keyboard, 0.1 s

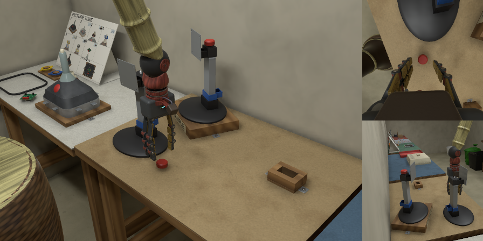R -85 646 1002, 0 100 0, 80 0 60, 62. Camera 717, -2 48 88, 100 3 0

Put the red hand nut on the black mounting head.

> a1 f5 e1 x10
